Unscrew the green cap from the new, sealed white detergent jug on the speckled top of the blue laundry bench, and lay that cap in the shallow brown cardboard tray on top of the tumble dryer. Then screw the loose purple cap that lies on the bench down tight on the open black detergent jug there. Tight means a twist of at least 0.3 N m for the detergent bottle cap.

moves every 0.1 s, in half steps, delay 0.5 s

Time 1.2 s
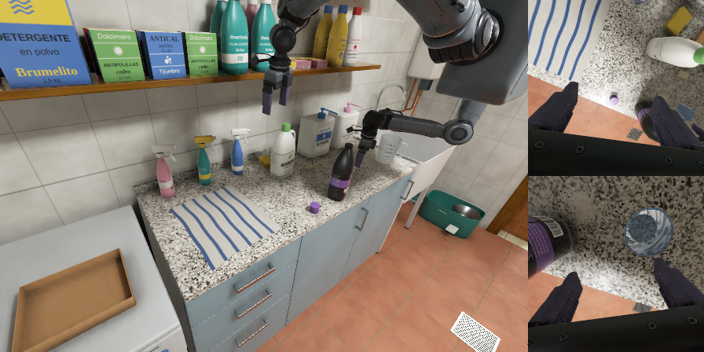C531 R625631508491600497542507590094e710580488 L515556460498599513558491581094e551463389

hold
R498496507505500502500 L502506506503500503500
R497488516510498505500 L506514515507502508500
R492474535521496511500 L514532531514506514500
R481460552532494518500 L521550550526510522500
R468448563537492524500 L530562568535514530500
R451440563537490529500 L535566581539518535500
R430440559532488533500 L538562590538518537500
R412444550524484534500 L540552594535518540500
R399452538514478537500e449394643 L541542596529516538500e518676487
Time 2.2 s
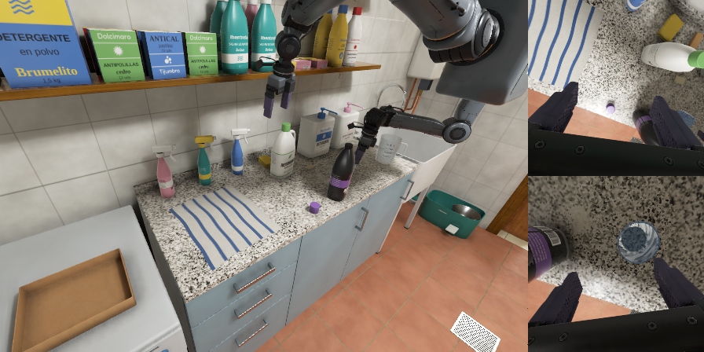C531 R623627513485598509540498591094e713580495 L517561465490597521562489578094e551467386

R391460522504474539500 L543534597522516535500e528678506
R389472512498470539500 L543526597515518529500e532654528
R387484502493464537500 L538526588508516521500e529624543
R389492499488458530500e456462519 L529522570505512513500e523588543
R390496503484456521500 L520514548
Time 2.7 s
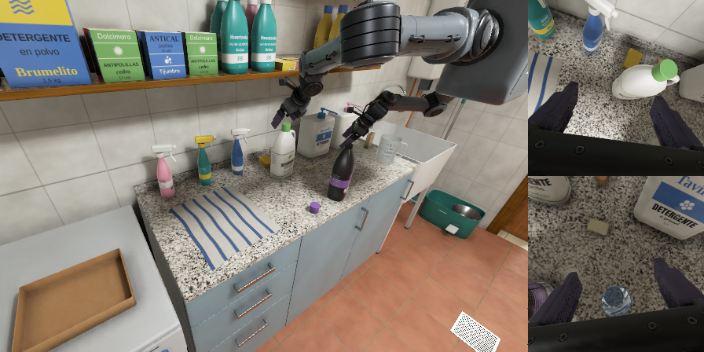C531 R606612528455583533533481593094e712566541 L527578487467578554577489563094e551498377

R397492509485456510500 L509508524501502502500
R404488513488458502500 L504502509
R425484516492468501500
R450486510496478501500
R476492505499488503500
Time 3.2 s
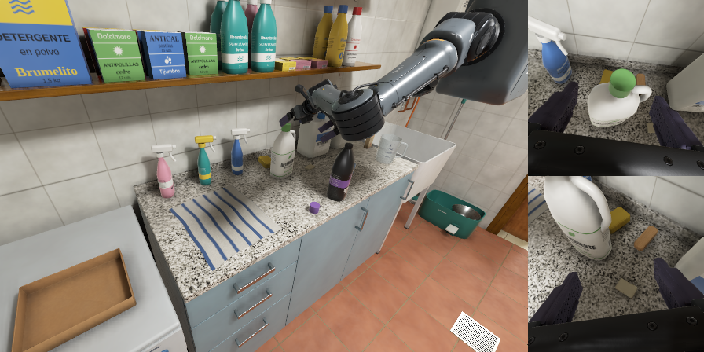C531 R576608531425566509506493600094e700547558 L537585509461565566586499551094e558536384

R490496502
R497500499500498500500
hold
R500500500500500500460 L500500500500500500470
R497502499500500500460 L499504503
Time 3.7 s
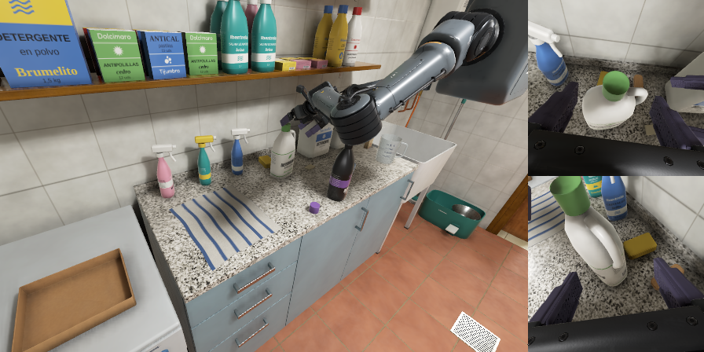C531 R557605535425563482477500597094e682539555 L538585511461564566586500551094e559539387

R493506498500498500460 L496508506
R482512498500496500500 L490514514
R474518499500494500464 L487520522
R470520494500494500500 L485524527
R467524493500496500500 L483526528
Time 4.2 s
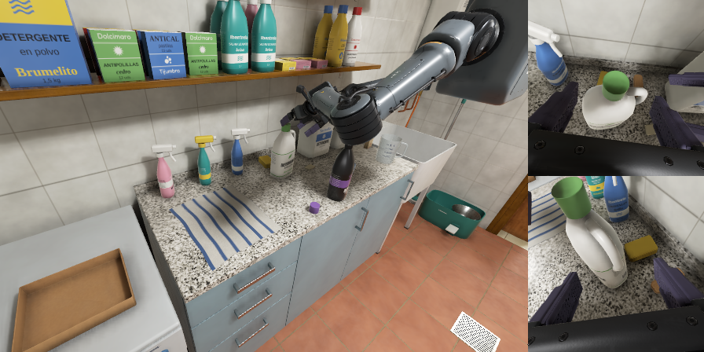C531 R556605535425563481476500597094e681538554 L538585511461564566586500551094e559539387

R469524492 L484526525
R474522493 L487524522
R481518494502500499500 L490518519
R485512495 L492510514
L496506506
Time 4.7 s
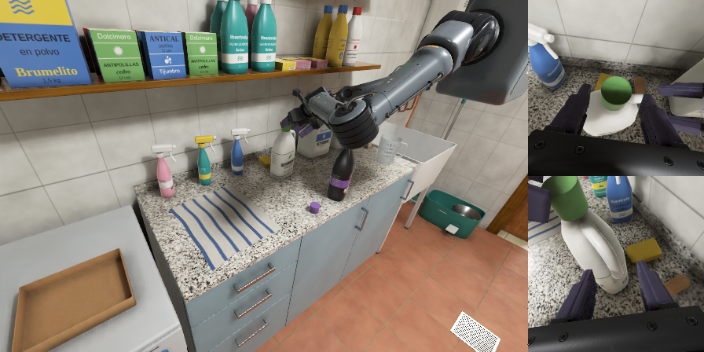C531 R550609534426563478471500596054e674538549 L535590517461564566586500551064e560544391

R497508497
hold
hold
hold
hold
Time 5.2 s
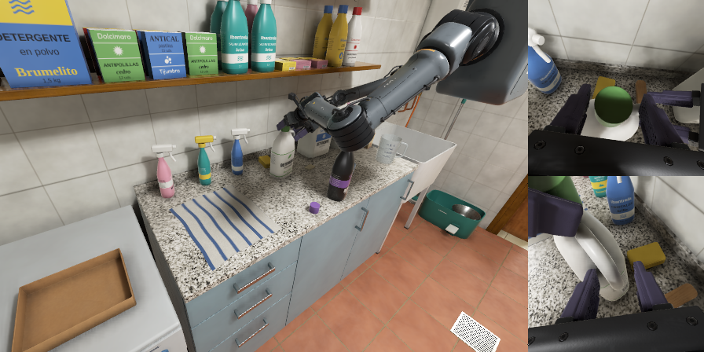C531 R545613533426563477470500595046e665538540 L532595522461564566586499551064e561548397

hold
L497498497
hold
L499500498
hold
R497508497502502499460 L499500498500500500460
R499506496502502499460 L499500498500500500460
R501504497502502499460 L499500498500500500460
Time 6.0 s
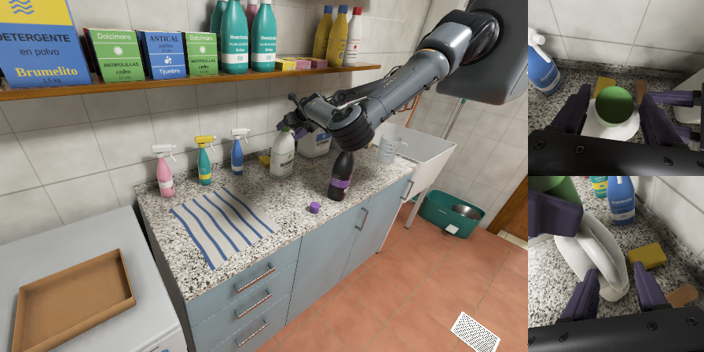C531 R544613533426562476470500595046e665538540 L532595522461564566586500551064e561548397

hold
R500504504501502497468 L500498500500500500460
L501498502500500500460
L503498501500500500490
L503498501500500500490
L503498501500500500490
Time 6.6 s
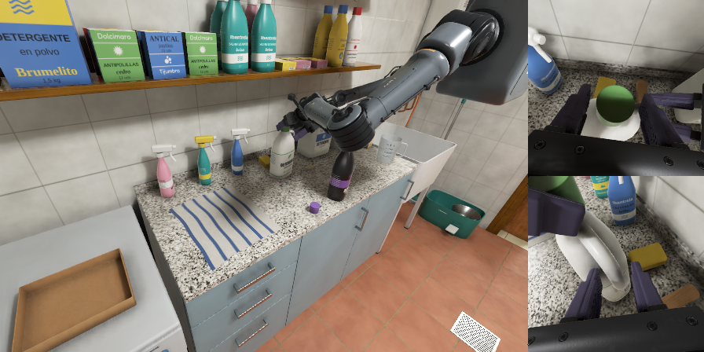C531 R545613532425562476470500595032e665538540 L532596521461564566586499551062e561548397

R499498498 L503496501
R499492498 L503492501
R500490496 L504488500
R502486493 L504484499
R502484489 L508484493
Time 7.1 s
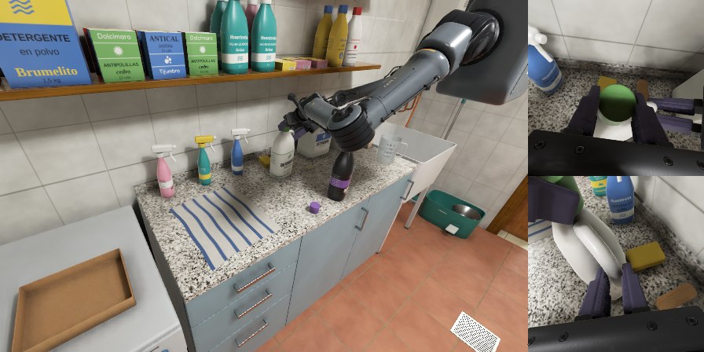C531 R545613533426563478470499595019e665538540 L531596521461564566586500551042e561548397

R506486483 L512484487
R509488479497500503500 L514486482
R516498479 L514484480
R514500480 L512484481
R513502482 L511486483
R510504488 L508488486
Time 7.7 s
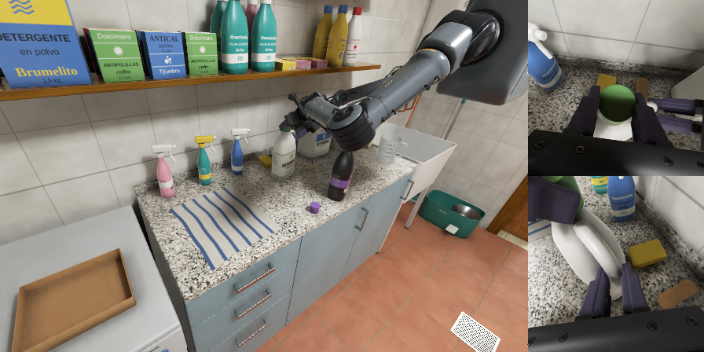C531 R546613532427564478471499596019e667538542 L533595520462566565586499552042e561548396

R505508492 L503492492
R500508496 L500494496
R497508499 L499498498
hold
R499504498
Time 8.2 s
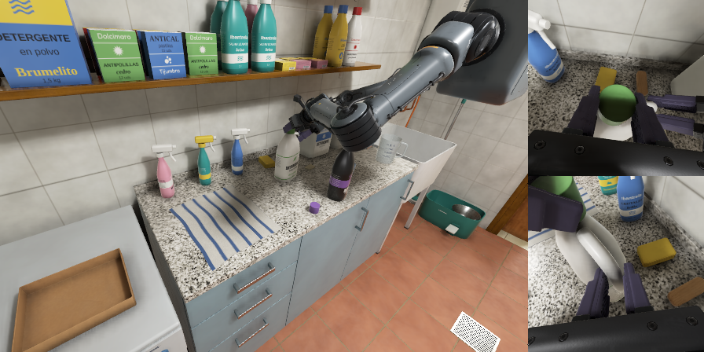C531 R550612526426563477471500596023e672540546 L537596514461565565586500551042e561545390

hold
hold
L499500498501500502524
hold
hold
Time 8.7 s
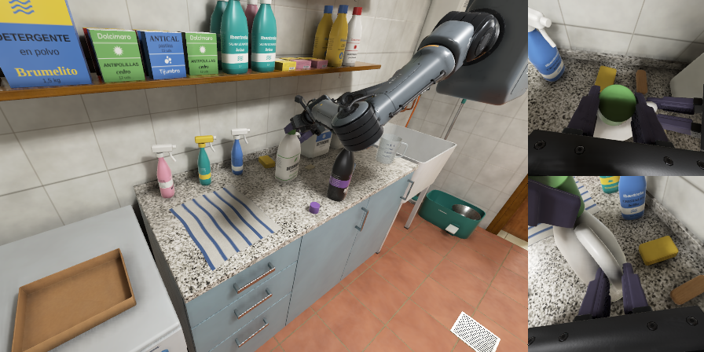C531 R551613525425563478471499596020e673541546 L538596513461565565586500551042e561544389

hold
hold
L501502497500500500500
hold
L500500500
hold
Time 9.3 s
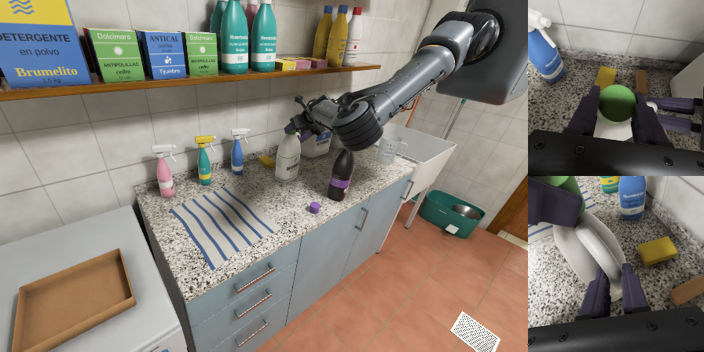C531 R551613525425563478470498595019e673541546 L538596513461565566586500551042e561544389

hold
L500500500497502499500
L500500500492508497500
L500500500486514492500
L500502500479520489500
L503502501474526488500
L503502501472532489500
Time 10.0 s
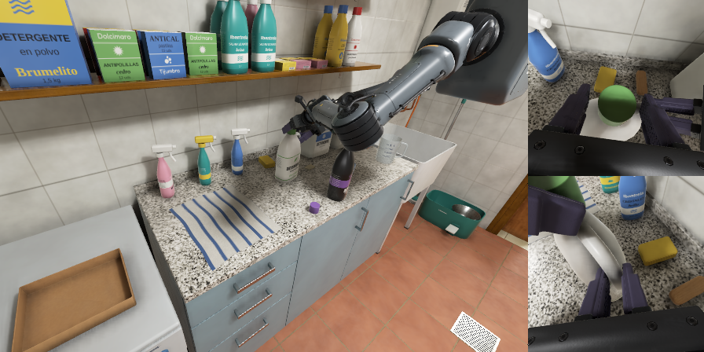C531 R551613525425563478470498595019e673541546 L538595513461564566586500551066e561544389

L504504499469540491500
L505502496465550492500
L507502495464558495500
L507500495463564499500e464460591
L505500496464570505500e460436592
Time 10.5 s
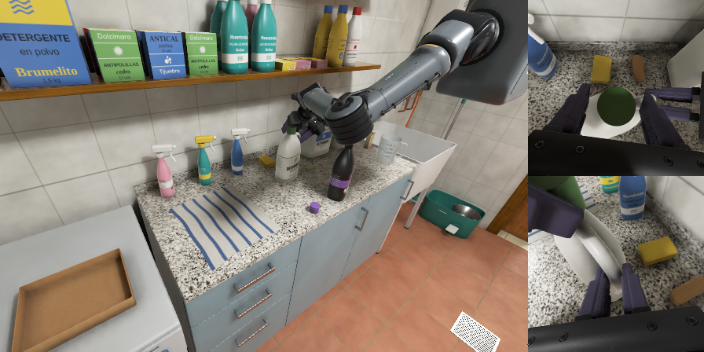C531 R551613525425563478470498595019e673541546 L538596514475576560593500537066e557542395

L500500494467574508500e465426588
L499502492468576512500e474426585
L499500492472576517500e482428577
L497498493477572517500e488428564
L495500493483564517500e493440550
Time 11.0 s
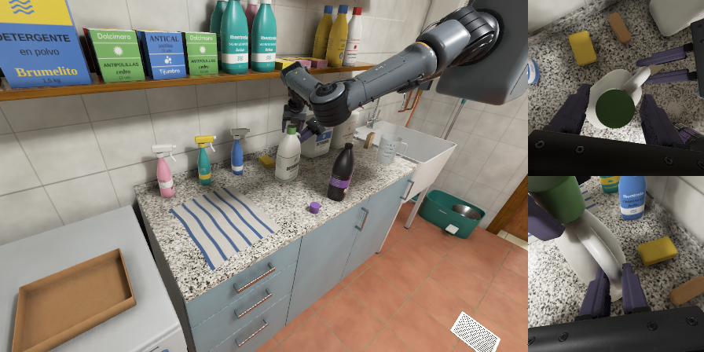C531 R551613525425563478470498595019e673541546 L540597513504592538599500490066e549536415

L494500496489554515500e496452536
L499500496493530509500
L499500498
hold
hold
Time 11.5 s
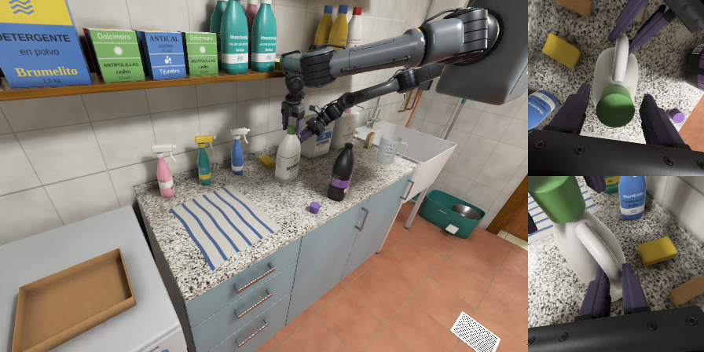C531 R551613525425563478470498595019e673541546 L540597511506600506569500427066e542516436

hold
hold
hold
L500502500
hold
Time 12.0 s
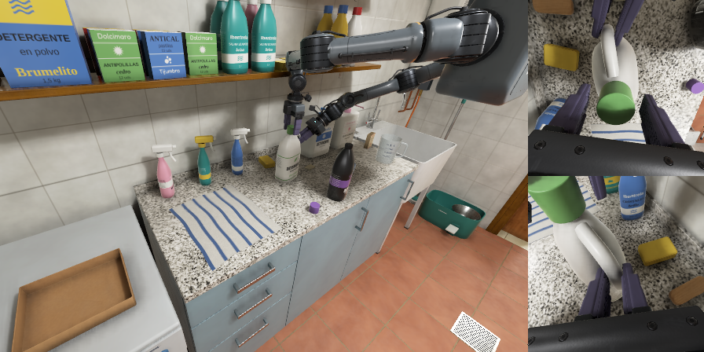C531 R551613525425563478470498595019e673541546 L539597511500600500549500413066e542510441

L500500500
hold
L500500500500500500460
L500500500500502500460
L500500500500500500460e499488503
hold
L502500499500500500460
L502500499500500500460
L502500499500500500490
L500500500499488498490e500494504
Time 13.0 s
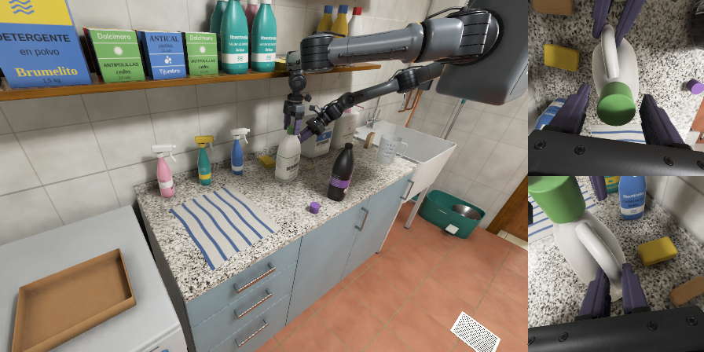C531 R551613525425563478470498595019e673541546 L539597511500600500548500412066e542510441

L500500500499466498490e498480507
L500500500500440500500e498472505
L500500500500420500500e498470507
L501500502500406500500e500476506
L501498502500396500500e500486504
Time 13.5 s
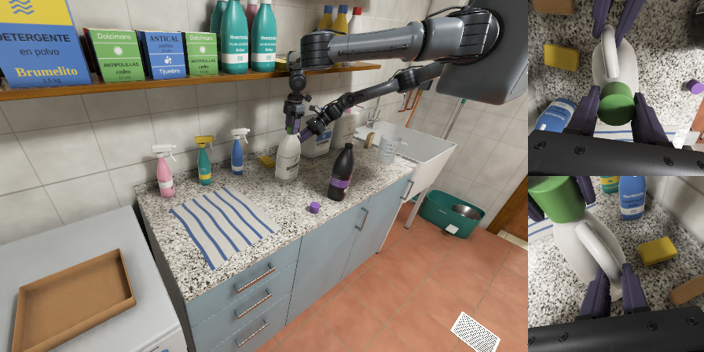C531 R551613525425563478470497595019e673541546 L539597511499600500549500413042e542509441

L498498501500388500500
L498498501500386500500e500502500
L498498501500390500500
L498498501500388500500e500500500
L500500500500390500500e500494504
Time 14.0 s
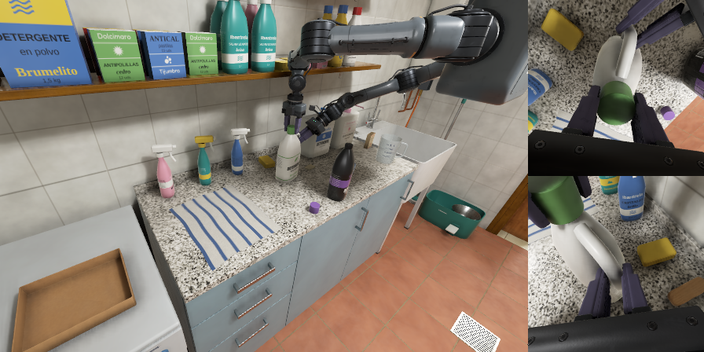C531 R551613525425562478470497595019e673541546 L540597511500600500588499452042e541502443

L500500500500392500500
L500500500500392500500e500502500
L500500500500392500500e500496504
L500500500500392500500
L500498500500392500500e500500500
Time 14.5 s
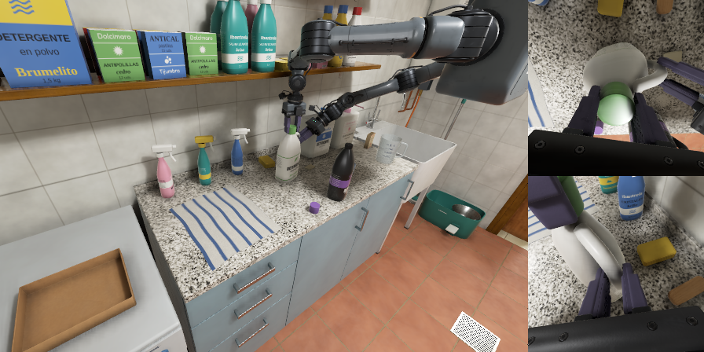C531 R551613525425563479471497596019e673541546 L540597511500600500586500551041e541503442

L500500500500392500500e501496502
L500498500500390500500e501494502
L500500500502390499500e499498498
L500500500502392499500
L500500500500392500500e500500500
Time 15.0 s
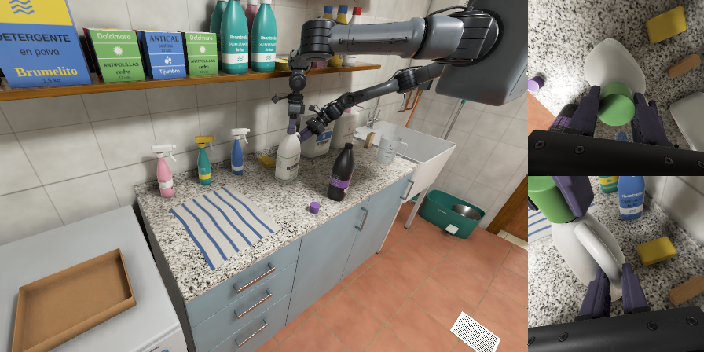C531 R551613525425563479471497596019e673542546 L540597511500600500501500600041e541503443

L500500500502392499500
L500500500502392499500e498496501
L500500500500392500500e500494500
L500500500500392500500
L500500500500392500500
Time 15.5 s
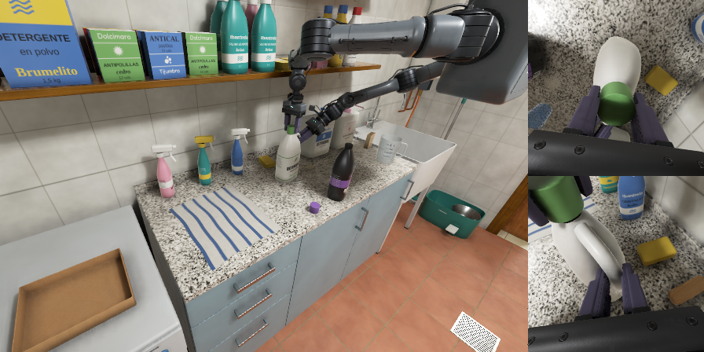C531 R551613525425563479471497596019e673541546 L540596511500600500415500552041e541503443

L500498500500400500500e500510496
L500496500500408500500
L500494500500424500500
L500492500500440500500
L500492500500460500500
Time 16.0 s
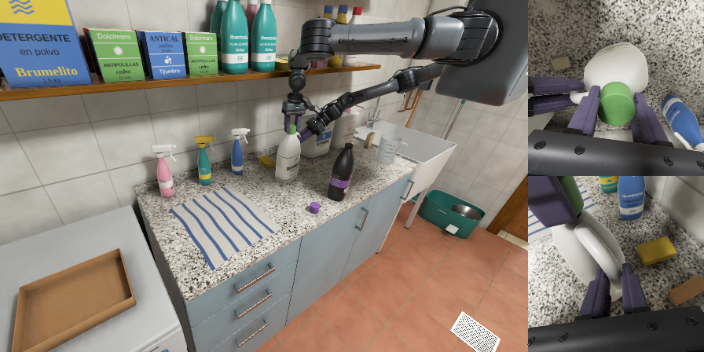C531 R551613525425563479471497596019e673542546 L540596511500600500411500454041e541503443

hold
L500492500500496500500
hold
L500492500500500500515
L499502498
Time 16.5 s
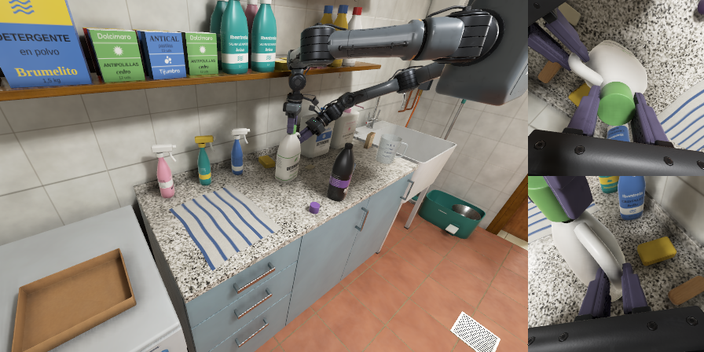C531 R551613525425563479471497596019e673541546 L540596511500600500470500405041e541506442

L501510497
L501510497
hold
L499502498500514500500
L500502500500536500500e500490500
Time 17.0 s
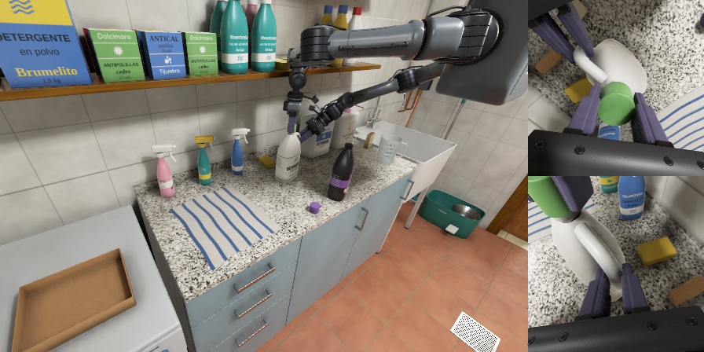C531 R551613525425563479470497595019e673541546 L540595511500600500478500403041e541506442

L500500500500558500500
L500500500500576500500
L501500497500590500500
L501500497500600500500e499484503
L500500500500606500500
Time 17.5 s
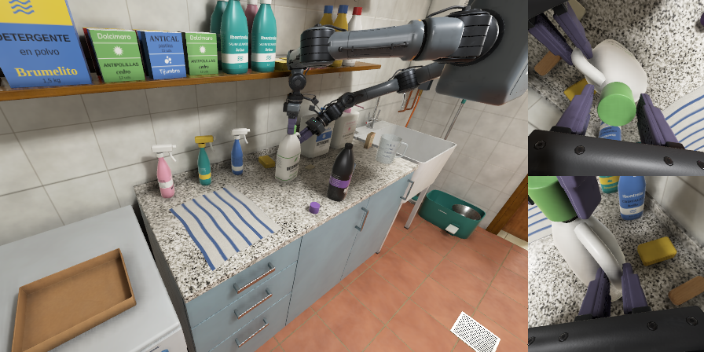C531 R551613525425563479470497596019e673541546 L540596511500600500473500404056e542506442

L500500500500608500500
L500500500500608500500e501478508
L500500500500608500500
L498498501501608502500
L501500497500608500500
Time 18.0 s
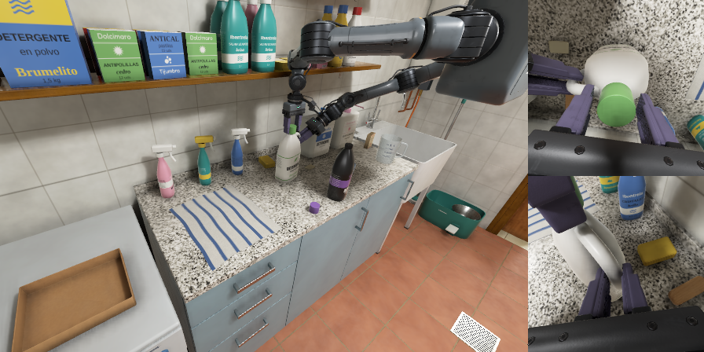C531 R551613525425563479470497596019e673542546 L540596511500600500415500447056e541503442

L501500497500608500500e502476506
L500500500500606500500
L498500501500606500500
L499500498500608500500
L501500497500594500500
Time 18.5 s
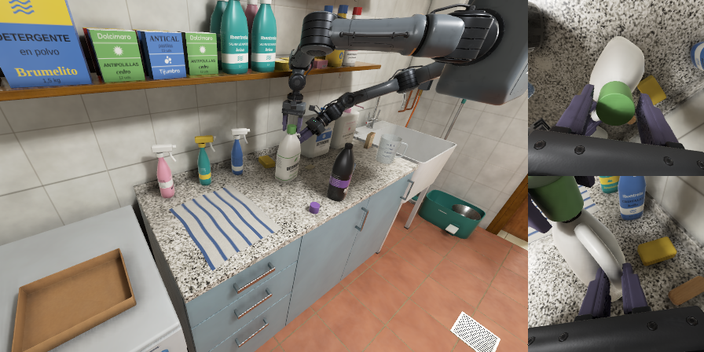C531 R551613525425563479470497595019e673541546 L539596511500600500411500545056e542498444

L500500500500570500500
L500500500500548500500e502486506
L499500498500536500500
L500500500500524500500
hold
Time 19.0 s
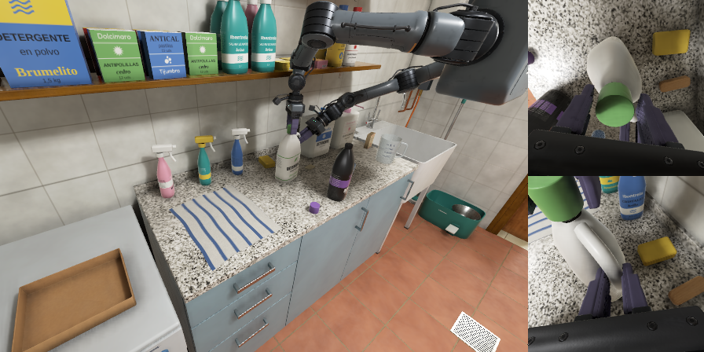C531 R551613525425563479470497595019e673541546 L540596511500600500492500600056e542493446

hold
L499500498500500500460
L499500498500500500460
L501500497500500500460
hold
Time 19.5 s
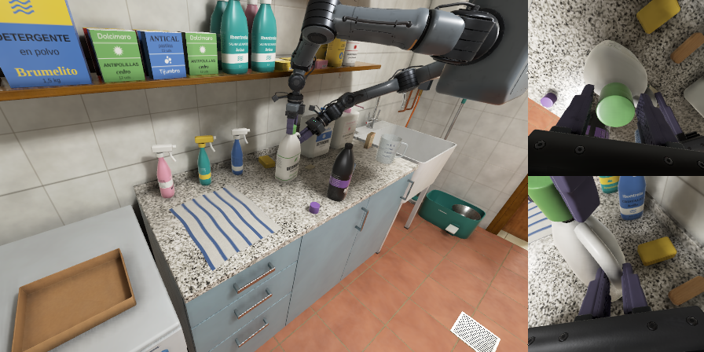C531 R551613525425563479470497596019e673541546 L540596511500600500537500593056e543490447

L500500500500500500460
L500500500500500500490
L500500500500500500490
L500500500500500500490
hold
hold
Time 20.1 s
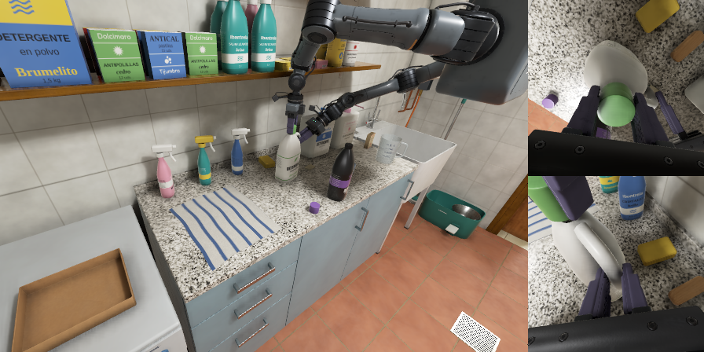C531 R551613525425563479470497595019e673541546 L540596511500600500538500592042e543490447

hold
L500500500500486500500
L500500500500464500500
L500500500500442500500
L500500500500422500500
L500500500500404500500e498514494
L500500500500394500500
L500498500500390500500
L498498501500386500500
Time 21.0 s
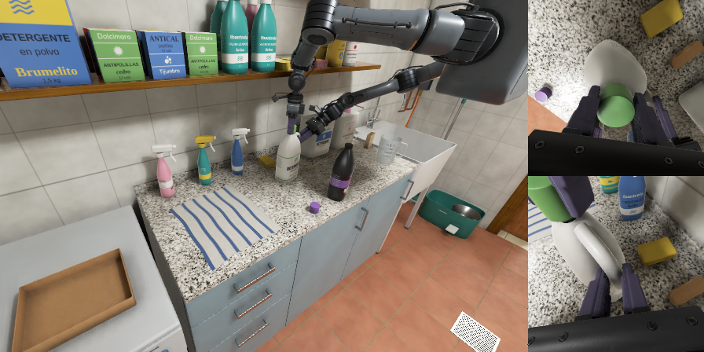C531 R551613525425562478470497595019e673541546 L540596511500600500522500598042e542491446

L499500503500386500500e499514498
L497500503500386500500
L499498503500386500500
L499498503500388500500
L497498503501388502500
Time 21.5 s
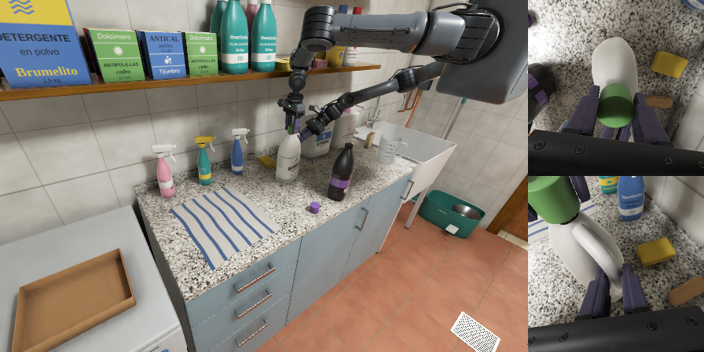C531 R551613526425562478470497596020e673541546 L540596511500600500437500578042e542496444

L498500501501390502500e500512496
L497498499500392500500e500496496
L498496501500400500500
L498494501500412500500e499502498
L502494499500430500500
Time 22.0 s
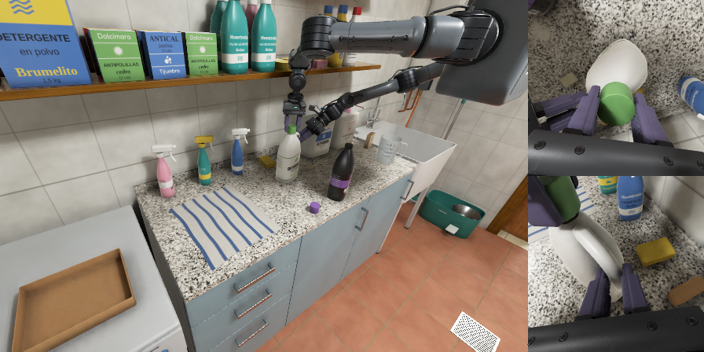C531 R550613525425562479471497596020e673542546 L540596511501600500401500486043e541501443

L500494500500454500490
L501494502500478500490
L501494504500492500490
L501494504
hold
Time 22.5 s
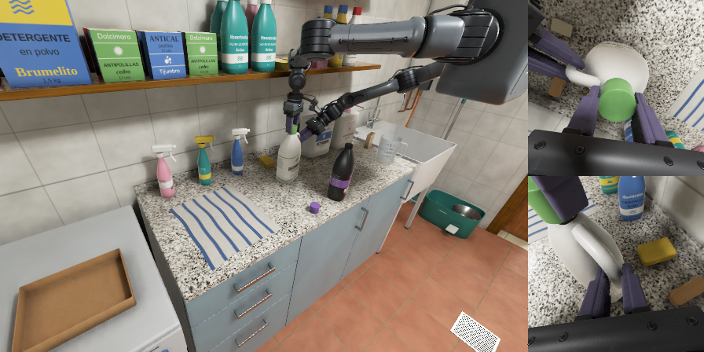C531 R551613525425562478470498595020e673541546 L539596511500600500448500414042e541502443

hold
hold
hold
hold
L501502497
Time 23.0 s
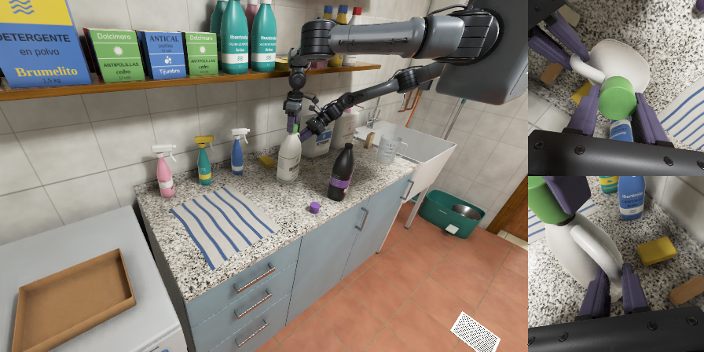C531 R551613525425563478471498596020e673541546 L539595511500600500462500407042e541503442

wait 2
L501500497
L501498497
L499492498
L499488498
L500488500
L500490500
L502490499
L501492497
